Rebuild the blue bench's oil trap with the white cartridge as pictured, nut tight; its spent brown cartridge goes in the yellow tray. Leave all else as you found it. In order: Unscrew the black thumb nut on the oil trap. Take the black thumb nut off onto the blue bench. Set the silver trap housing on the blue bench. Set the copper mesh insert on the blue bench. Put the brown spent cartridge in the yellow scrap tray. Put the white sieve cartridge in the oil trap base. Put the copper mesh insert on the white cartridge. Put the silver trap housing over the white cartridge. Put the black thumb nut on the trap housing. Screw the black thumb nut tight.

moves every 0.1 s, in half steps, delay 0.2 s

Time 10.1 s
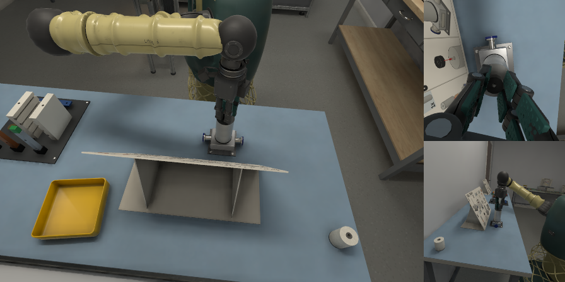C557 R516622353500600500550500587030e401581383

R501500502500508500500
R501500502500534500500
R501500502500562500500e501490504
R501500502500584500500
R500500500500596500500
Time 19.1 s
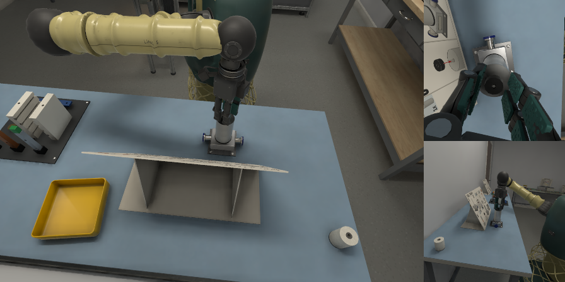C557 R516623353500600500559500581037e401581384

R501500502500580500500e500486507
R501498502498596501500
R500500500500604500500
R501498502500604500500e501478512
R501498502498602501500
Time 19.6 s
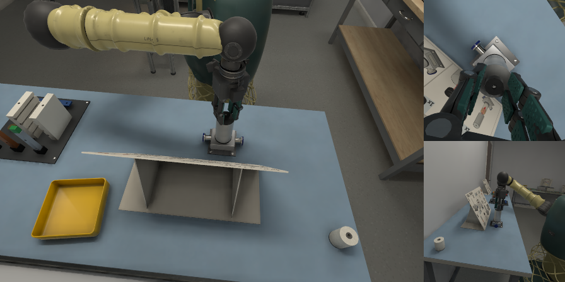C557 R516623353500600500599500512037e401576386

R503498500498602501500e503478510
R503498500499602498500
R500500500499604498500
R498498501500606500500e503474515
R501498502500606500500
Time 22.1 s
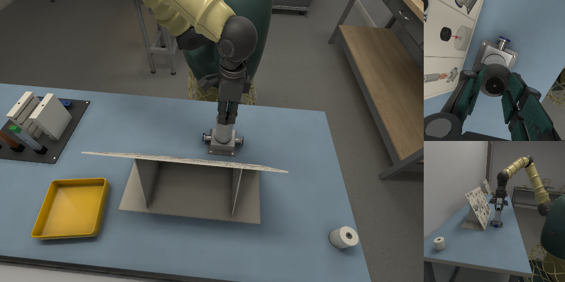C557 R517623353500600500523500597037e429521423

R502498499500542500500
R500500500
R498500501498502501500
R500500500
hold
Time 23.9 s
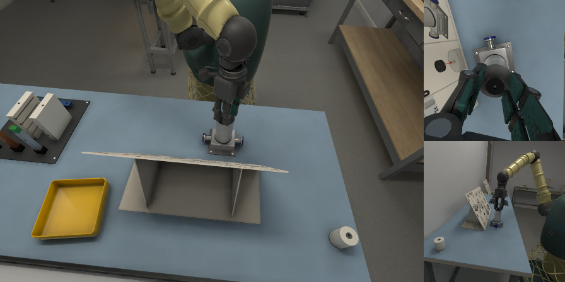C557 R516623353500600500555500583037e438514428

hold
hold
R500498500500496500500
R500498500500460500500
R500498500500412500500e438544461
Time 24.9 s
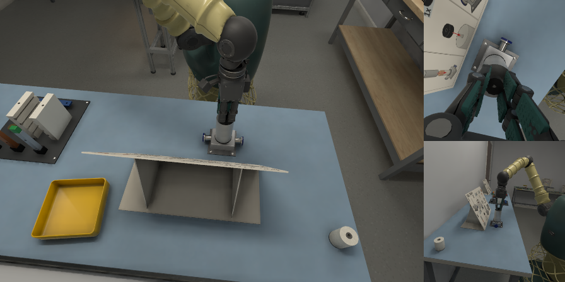C557 R516623353500600499471501596022e420530416

R500500500503386500500
R500500500503388500500e467560460
R500500500503388500500
R500500500503388500500e474552464
R500500500500390500500
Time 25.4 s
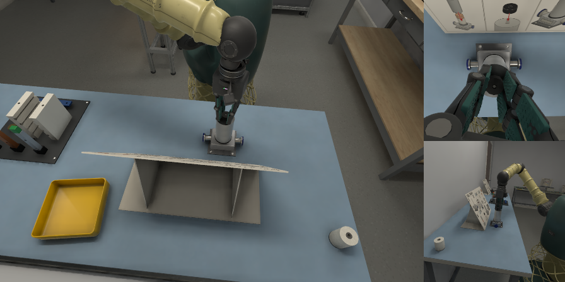C557 R516623353500600500400500508022e409546404

R500500500500390500500e480546472
R500500500501390502500
R500500500500392500500e487542475
R500500500500392500500
R500500500501392502500e491536477
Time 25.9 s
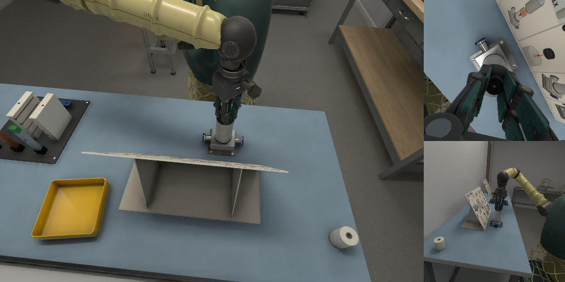C557 R516623353500600500434500425022e404558397

R500500500501392502500
R500500500501392502500e492532481
R500500500500394500500
R500500500500396500500e494530485
R500500500501396502500
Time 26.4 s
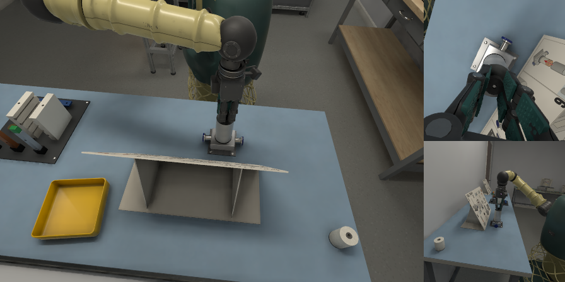C557 R516623353500600500529500404022e402567392

R500500500501396502500e497526485
R500500500500398500500
R500500500501398502500e497526485
R500500500501396502500
R500500500500396500500
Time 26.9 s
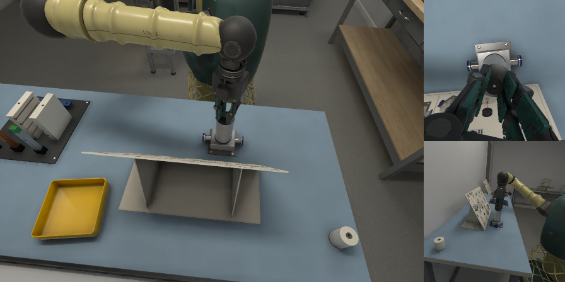C557 R516622353501600500596499471022e401574388

R500500500500396500500e496524488
R500500500501398502500
R500500500501396502500
R500500500500412500500e500520490
R498500501500452500500
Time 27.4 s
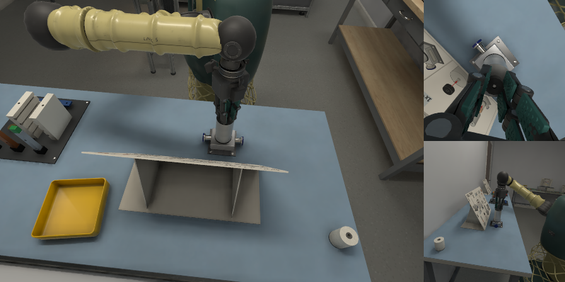C557 R516622353500600500578500563022e401579385

hold
hold
R500500500501500502515
hold
hold
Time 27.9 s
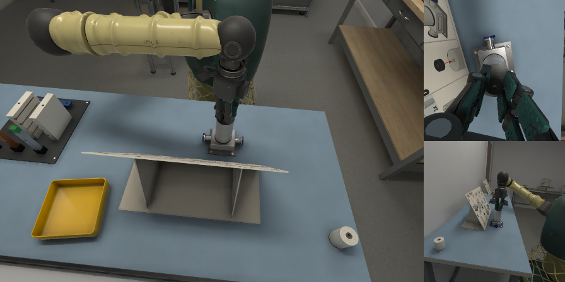C557 R516622353501600500555500584022e401581384

hold
R502498503500504500500
R501500502498536501500
R501500502498578501500
R501498502499600498500e500482510
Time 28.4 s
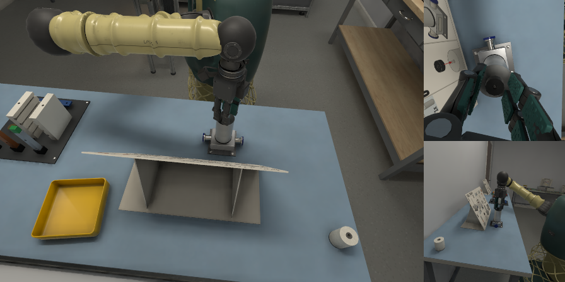C557 R516622353500600500558500581037e401580384

R501498502499606498500
R500500500500604500500
R503500500500604500500e503478510
R503498500500602500500
R500498500500602500500e504478512
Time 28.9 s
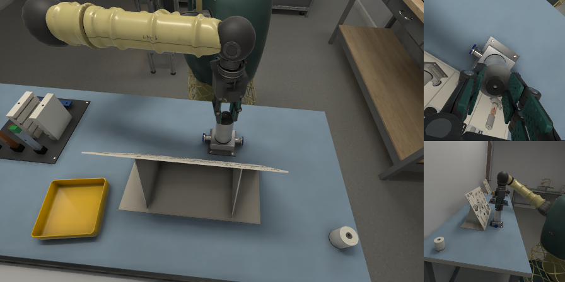C557 R516623353500600500600500491037e401574387

R500498500500602500500
R501500502498604501500e505474514
R501498502498602501500
R501498502500604500500e503474515
R500498500500608500500
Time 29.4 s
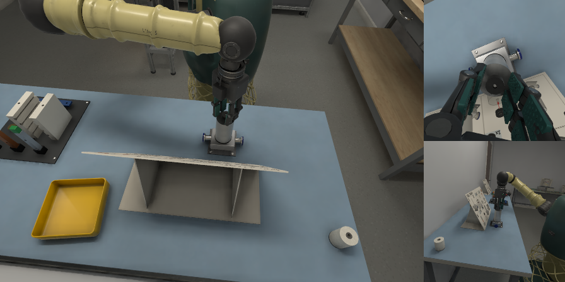C557 R516623353500600500549500413037e402567391

R502500499500608500500e507470517
R503498500498606501500
R501498502498606501500e508468519
R501498502500608500500
R500500500499608498500e509464523
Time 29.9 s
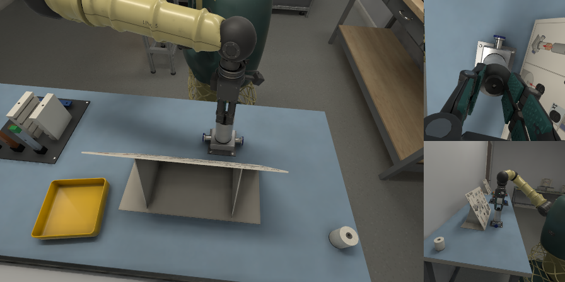C557 R516622353500600500452500412037e404559396

R500500500498608501500
R501498502500608500500e516458526
R503498500500610500500e517460527
R500498500500612500500
R500498500498614501500e524450534
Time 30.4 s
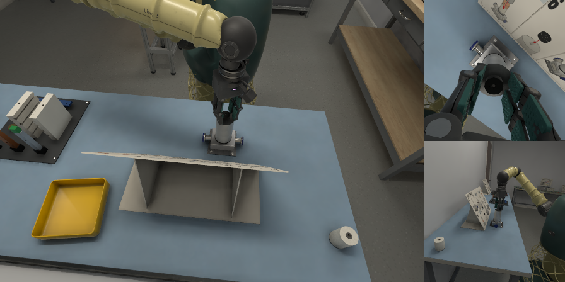C557 R516622353500600500400500495037e408548403

R502498503498612501500
R501500502500612500500e535444539
R500498500497616500500e541440544
R500498500498618501500e548438547
R501498502500620500500
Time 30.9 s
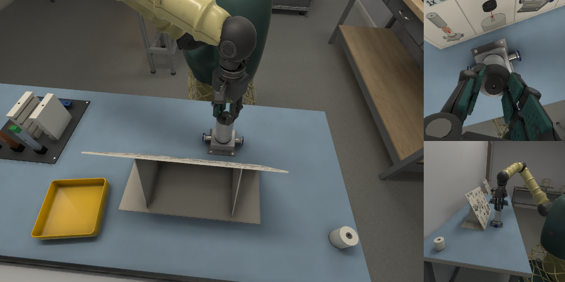C557 R516623353500600500449500586037e417533413

R503498500500616500500e567436553
R501498502498616501500e572438552
R500500500498594501500
R500498500498548501500
hold
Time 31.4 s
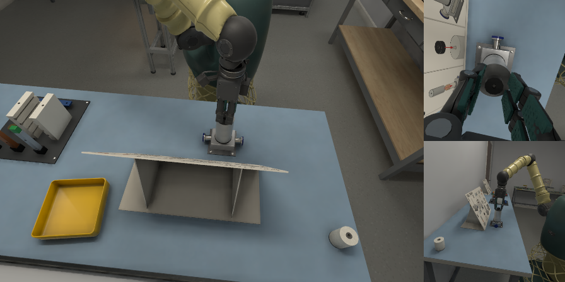C557 R516622353500600500544500590037e435516427

hold
hold
R503500500500500500477
hold
R500500500
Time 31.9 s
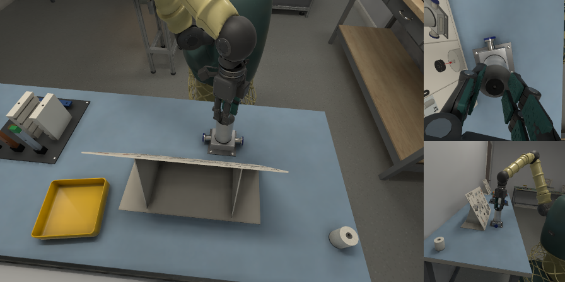C557 R516622353500600500555500584035e437515428

hold
R500500500500478500500
R500500500500438500500e449534470
R500500500500404500500
R500500500502386499500e424566446
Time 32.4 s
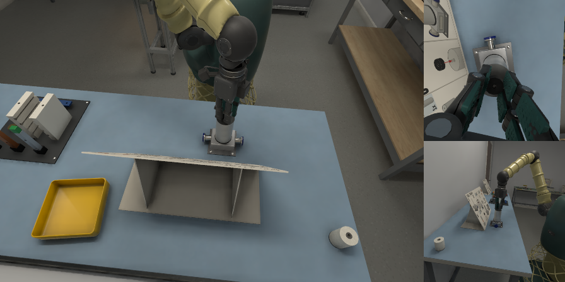C557 R516622353500600500544500590022e433518425

R500500500502382499500e425572443
R500500500502380499500e434572446
R500500500502382499500e447568450
R500500500502384499500e455566454
R500500500503388500500e463560458
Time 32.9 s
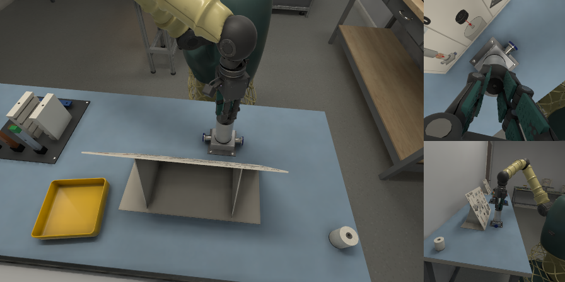C557 R516622353500600499442501581022e415535411

R500500500503388500500
R500500500503386500500e472554464
R500500500500388500500
R500500500500392500500e481546470
R500500500501392502500
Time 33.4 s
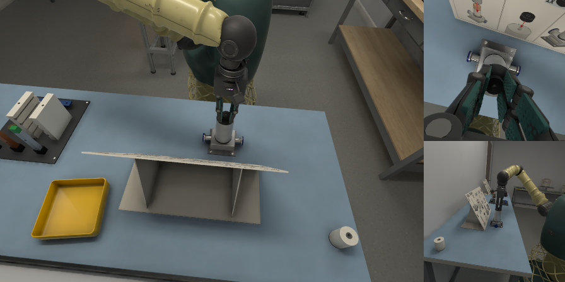C557 R516622353500600500401500488022e407550402

R500500500501392502500e487540475
R500500500500392500500
R500500500500392500500e489538478
R500500500500392500500
R500500500501394502500e493532480
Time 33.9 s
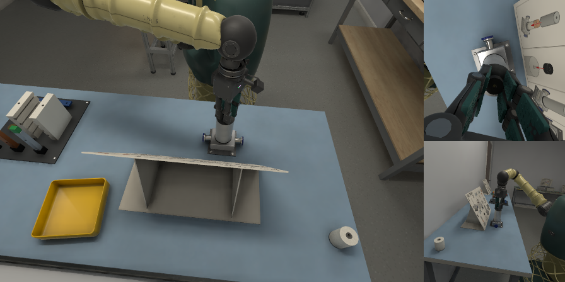C557 R516622353500600500468500405022e404561395

R500500500501392502500
R500500500500394500500e494532482
R500500500500396500500
R500500500501398502500
R500500500500398500500e497528485
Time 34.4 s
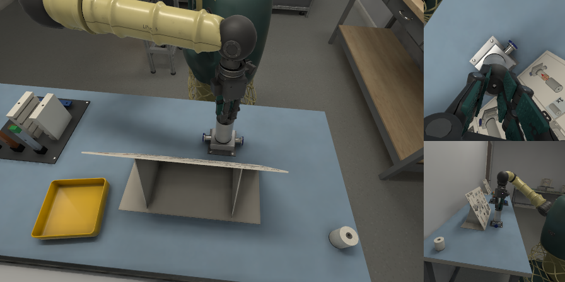C557 R516622353500600500562500422022e402569390

R500500500500396500500
R500500500501396502490
R500500500500396500500e498526487
R500500500500398500500
R500500500501396502500
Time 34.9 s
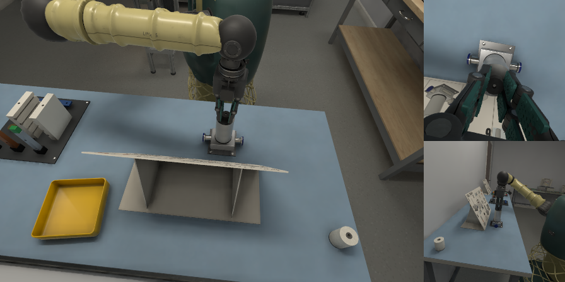C557 R516622353501600500600499507021e401576387

R500498500500396500500e501522487
R500496500500400500500
R500496500500434500500
R501496502500470500500
R501498502500488503500
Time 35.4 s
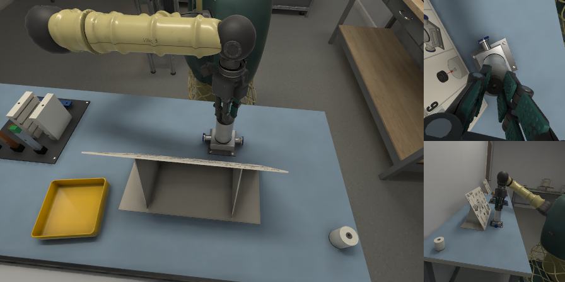C557 R516622353501600500561499579021e401581384

R501500502501492502500
R501500502500490500500
R500500500500490500500
R500498500500492500500
R500498500500492500500e500508497
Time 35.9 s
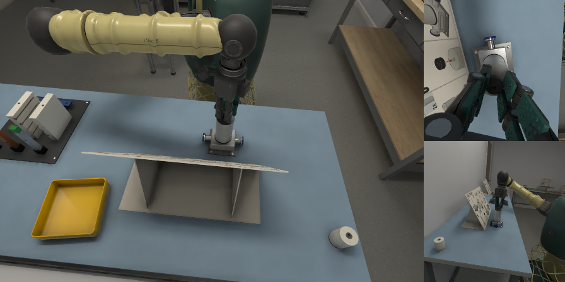C557 R516621353500600500550500587021e401581384

R501498502500492500500
R501500502500492500500
R501500502500490500500
R501500502500490500500
R500498500500492500500
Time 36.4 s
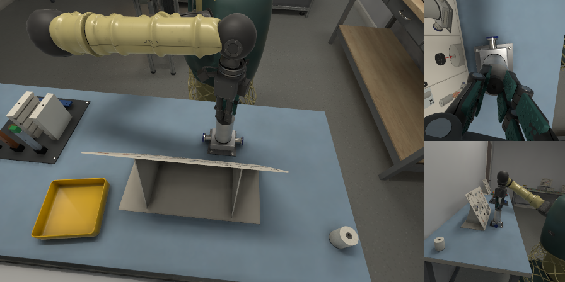C557 R516621353500600500542500591021e401582383

R500498500500492500500
R500498500500490500500
R501500502500490500500e503510493
R501500502500492500500e503520488
R503500500500492500500e504526485
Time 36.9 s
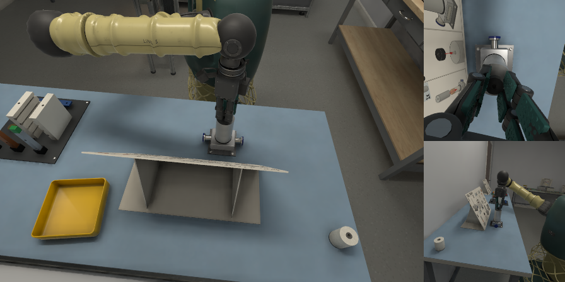C557 R516621353501600500534500594021e401583383

R500498500500490500500e503534483
R504498502501490502500e509546474
R507500503501490502500e514560465
R506502501500490500500e515576462
R501500502500492500500e516580464
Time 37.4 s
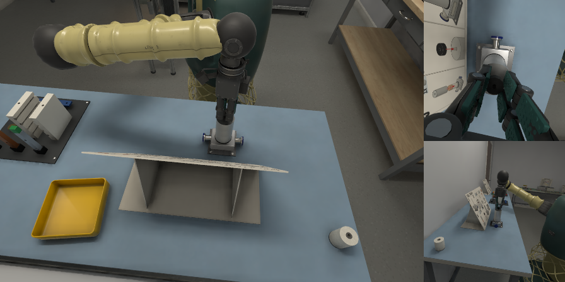C557 R516621353500600500526500597021e403594377

R498502501e511556477
R500502500502498499500e504524492
hold
hold
hold
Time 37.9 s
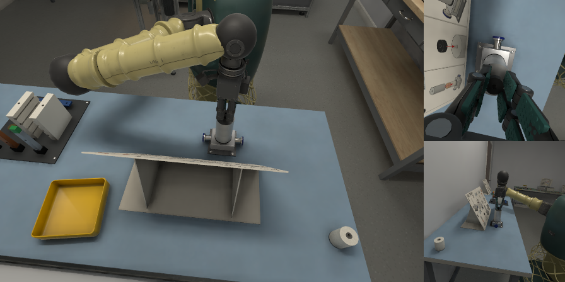C557 R516621353501600500522500598021e405606372

hold
R501486502
R504476502498506501500
R522476499498532501500
R547484496500560500500e539474479
R571502493500580500500e556478468
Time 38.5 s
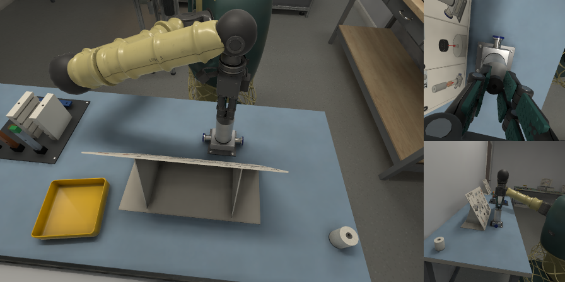C557 R518617353500600499532500595021e407603371

R587520492500590500500e566474465
R589538493499594498500e561480469
R585554496499594498500e558490471
R573572495499596498500e549500475
R558584495499596498500e538508480
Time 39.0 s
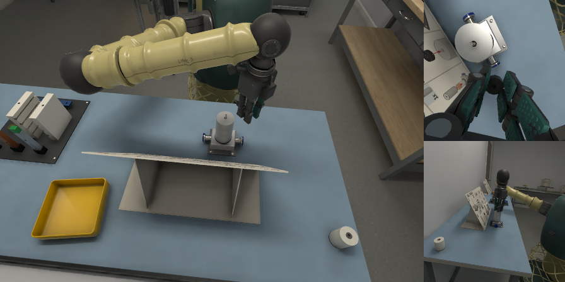C557 R539624352500600500591500541021e424597363

R542594497499596498500e524514485
R530600498499600498500e516518488
R520592498499594498500e509520491
R510576500499584498500e501522494
R504554502499558498500e498518497
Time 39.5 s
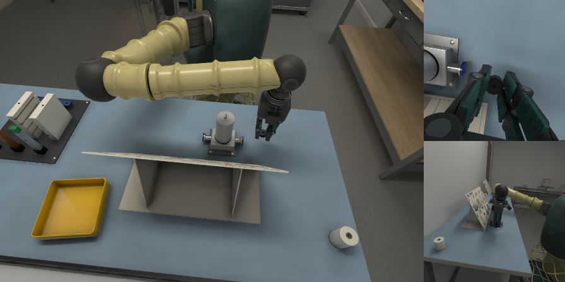C557 R550649350500600500588500453021e431601358

R501534502499526498500
R498516501
R498506501
hold
hold
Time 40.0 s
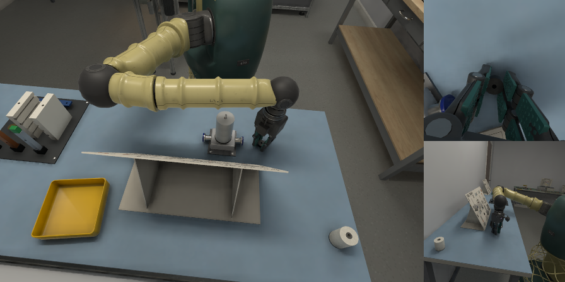C557 R551657351501600500573499431021e431603358

R500502500500500500540
R500502500500500500540
R500502500500500500540
R501500502500500500540
R501498502500500500520
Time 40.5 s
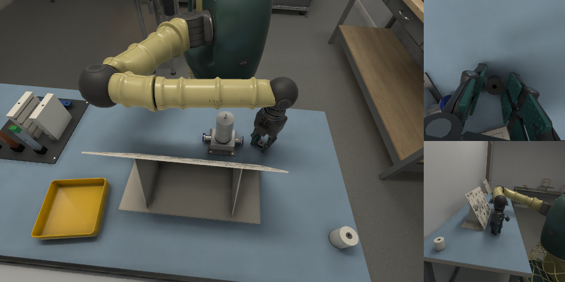C557 R551658350501600500573499431058e431604358

hold
hold
hold
R500498500
R500488500
R500472500500506500500
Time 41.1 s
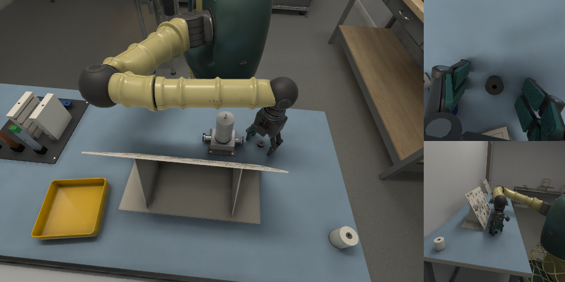C557 R551657351501600500573499431078e431603358

R498442501500534500500e500470507
R496416501500564500500e501456512
R487402502500586500500e494444519
R478398503500596500500e484438526
R465400503501600502500e476440532
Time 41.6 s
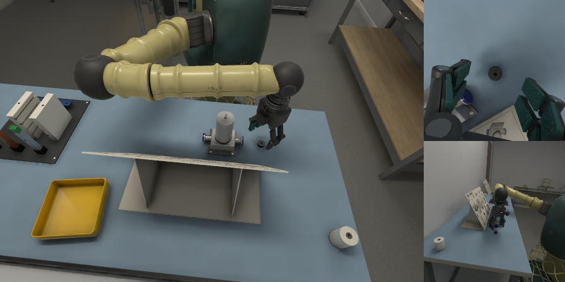C557 R548638351501600500529499404078e429594361

R452406505501602502500e463446538
R435424505500602500500e447458546
R419442506500600500500e431470552
R405470509501600502500e421490554
R405498509501598502500e419504555
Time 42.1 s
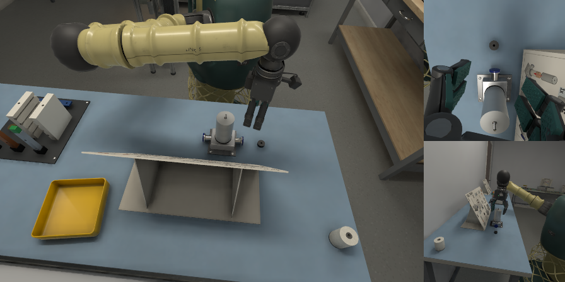C557 R534618352501600499447500415078e417581372

R423530506501588502500e433518543
R448550503501572502500e451524528
R477564502501540502500e471526511
R494560502e488520501
R501538502498502501500e496514498
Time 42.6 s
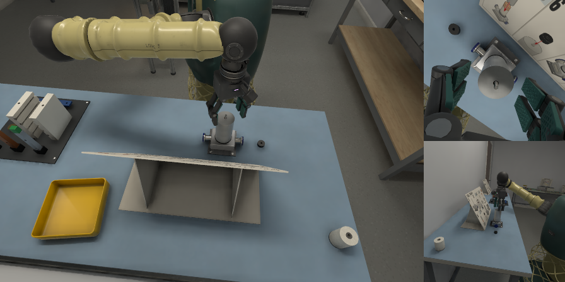C557 R516628353501600500404501471078e401586382

hold
hold
hold
hold
hold
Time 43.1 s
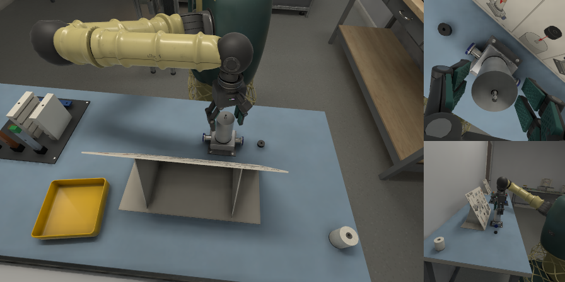C557 R516631353500600499404500472078e400587382

hold
hold
R503498500500500500468
hold
hold
R500500500
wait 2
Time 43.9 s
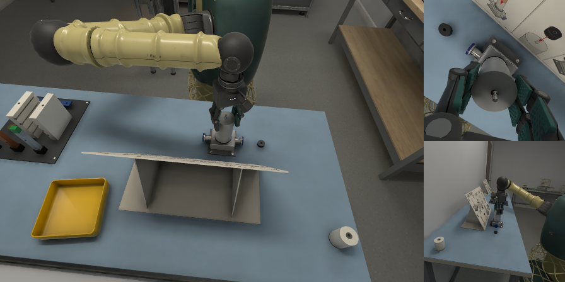C557 R516631353501600500404500472054e400587382

R501498502
R501484502
R500466500
R501442502
R503424500e510474503
R503414500e514470502
